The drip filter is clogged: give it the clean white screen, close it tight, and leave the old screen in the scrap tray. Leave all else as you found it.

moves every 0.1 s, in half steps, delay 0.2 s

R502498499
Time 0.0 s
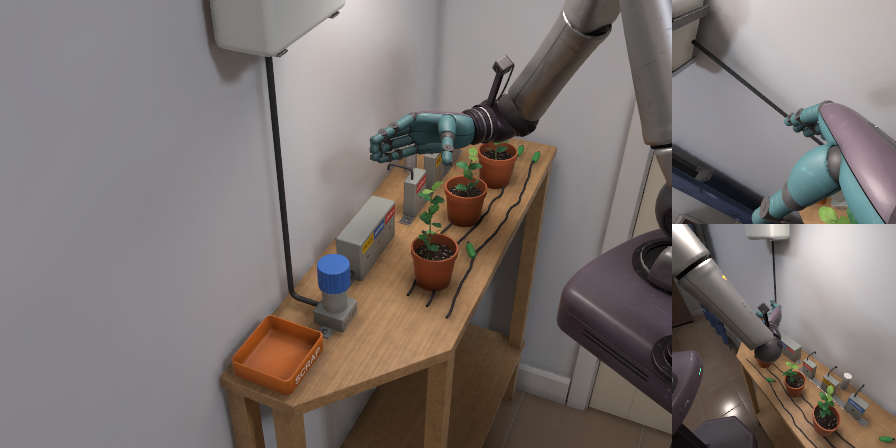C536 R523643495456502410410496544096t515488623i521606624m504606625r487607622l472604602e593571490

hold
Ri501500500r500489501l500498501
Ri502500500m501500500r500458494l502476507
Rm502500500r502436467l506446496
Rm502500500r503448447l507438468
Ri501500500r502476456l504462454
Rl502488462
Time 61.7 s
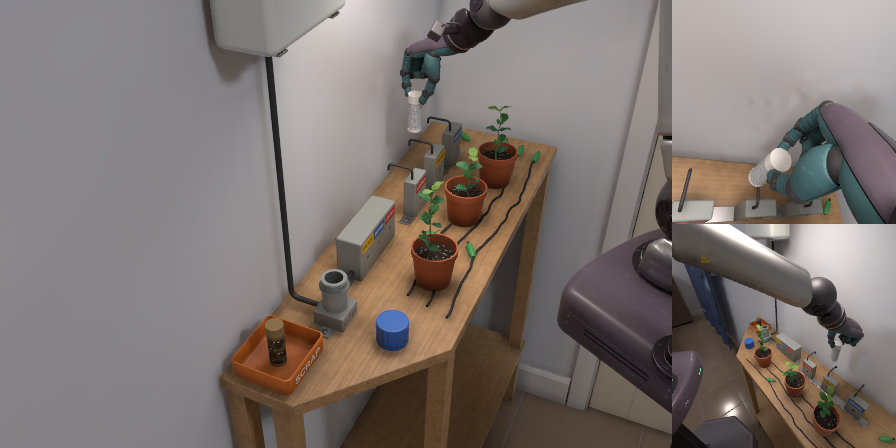C536 R530657568484599497432491573012t515528624i516565626m507545563r490541556l478542551e608567491

R438512371498476501500
R443510371500476500500
R445510371500476500500
R446506368500476500500
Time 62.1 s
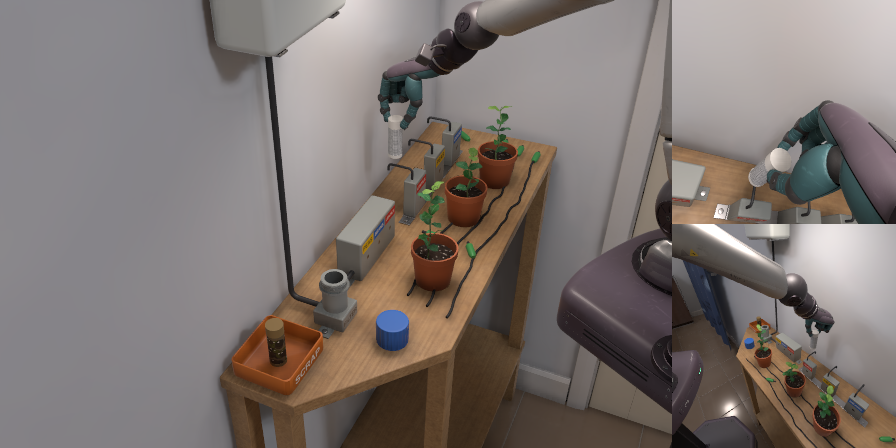C536 R519660546485599495423492563012t515528624i516565626m507545563r490543556l478542551e607565485

R448506368498478501500
R450502367498478501500
R452504366498476501500
R452502368500476500500
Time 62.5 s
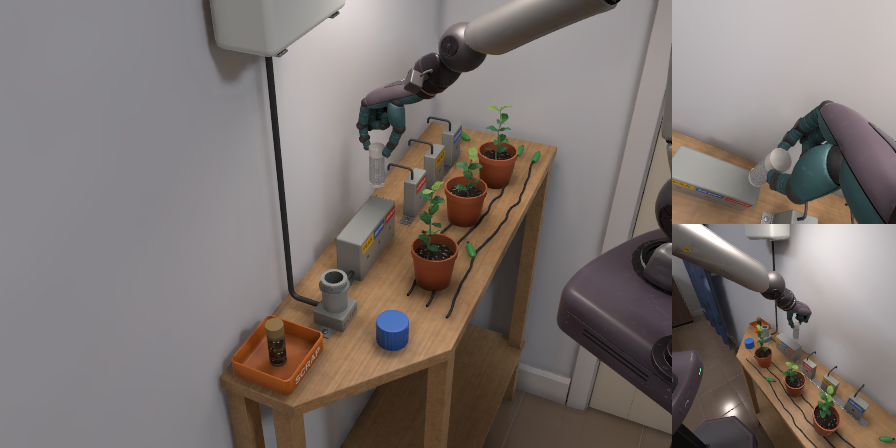C536 R510661524486599492415492552012t515528624i516565626m507545563r490543556l478542551e606563479

R454502366500476500500
R452502366500478500500
R454502366501478502500
R453504370501478502500
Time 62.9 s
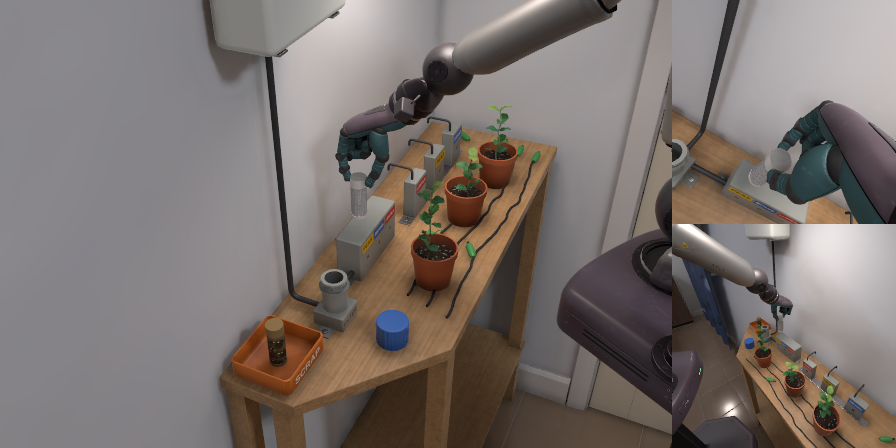C536 R501662501487599491408492539012t515528624i516565626m507545563r490543556l478542551e602563473

R457508377500476500500
R467518401498480501500
R481530439498484501500t502513497
R493532471498490501500
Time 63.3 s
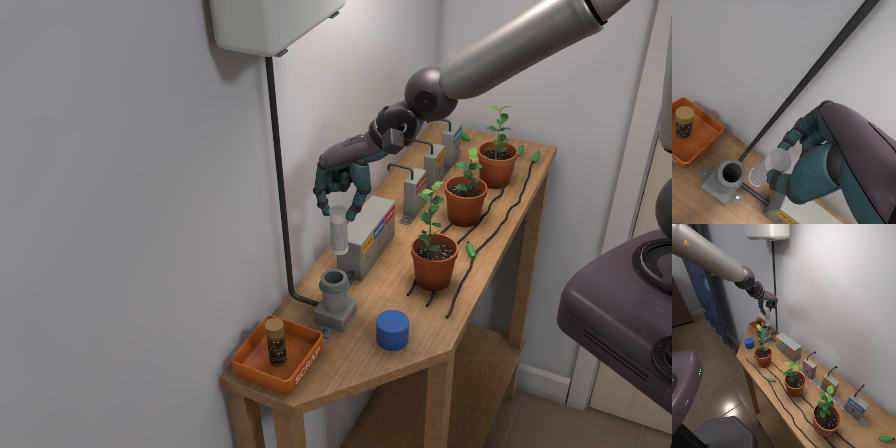C536 R493663480489599489404492527012t515528624i516565626m507545563r490543556l478542551e597563469

R500522492
hold
R502500499
hold
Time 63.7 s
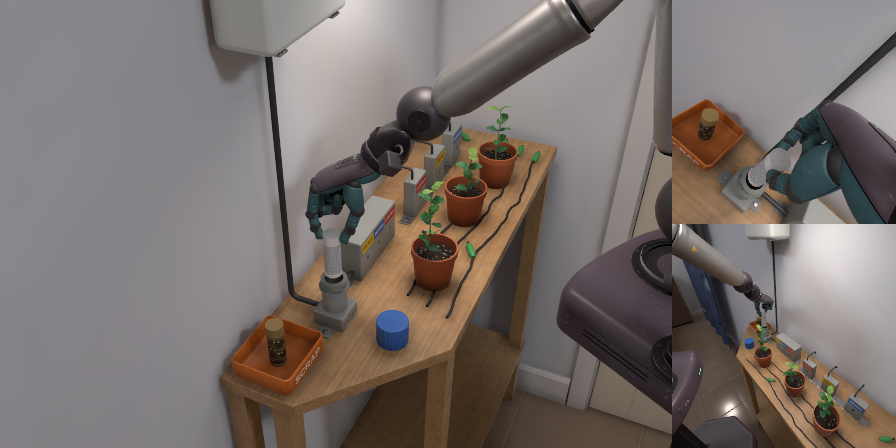C536 R492668476489599488403492523012t516528625i516565626m507545563r490543556l478542551e594564471

hold
R504502501503500501500
R504506501
R504512499
R504518499502500499500
R502524499
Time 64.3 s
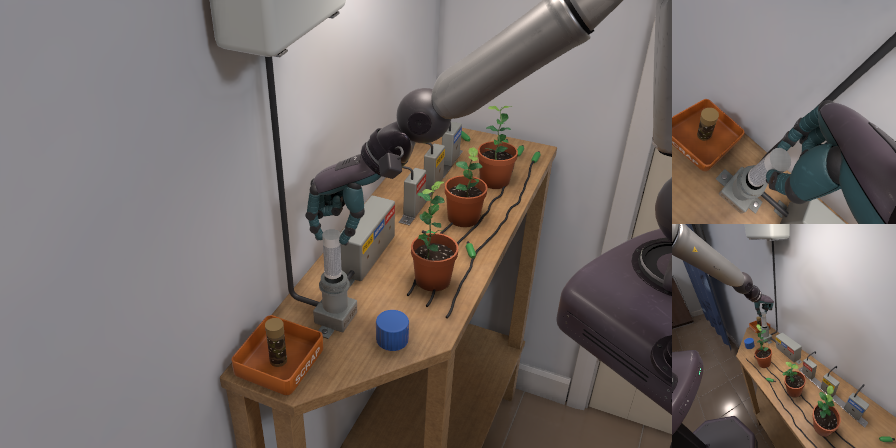C536 R492668476489599489403491522012t516528625i516565626m507545563r490543556l478542551e593565471

R503532501
R503542501
R503550501
R504552499
